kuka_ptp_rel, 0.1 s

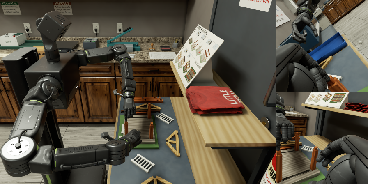R joints 32 82 -43 102 146 -50 -42, 446 -281 209, -15 63 -76, 76 56 32, 34, tips 13 16 105, 20 62 105, 5 63 105, -8 34 56, -18 33 50. L joints 96 25 -114 108 111 -13 -19, 421 -101 172, -5 -34 -94, -13 93 -33, 0, tips 17 -37 68, 15 -40 105, 5 -37 63, -8 -34 55, -19 -33 51. Torso joints 670. Base. Camera 481 -918 812, 0 87 -50, 100 0 0

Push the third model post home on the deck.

R: GRIP(33.7)
L: PTP_REL {A1 -0.21, A2 -0.03, A3 0.02, A4 -0.13, A5 -0.05, A6 0.01, A7 -0.12}
